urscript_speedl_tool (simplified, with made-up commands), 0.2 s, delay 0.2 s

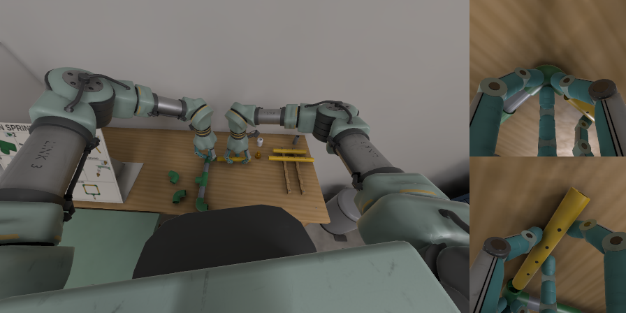R 12 578 429, -1 100 -1, -5 -1 -100, 35, tips 0 -15 149, 27 15 148, -27 16 148. L -119 562 431, 0 100 1, 31 0 95, 10, tips 0 13 146, 15 -6 146, -9 -6 146. Base. Head -7 53. Camera 601, 0 80 60, 100 0 0

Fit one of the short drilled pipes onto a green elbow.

right: speedl(in_tool([-0.026, 0.000, 0.004, 0.02, 0.02, 0.02]), a=5)
right: rq_move(218)
right: set_thumb([0.000, 0.000, 0.000])
right: set_index([0.000, 0.000, 0.000])
right: set_middle([0.000, 0.000, 0.000])
left: speedl(in_tool([0.000, 0.000, 0.000, 0.00, 0.00, 0.00]), a=5)
left: rq_move(255)
left: set_thumb([0.000, 0.000, 0.000])
left: set_index([0.000, 0.000, 0.000])
left: set_middle([0.000, 0.000, 0.000])
set_base([0.000, 0.000, 0.00])
set_head([0.00, 0.00])
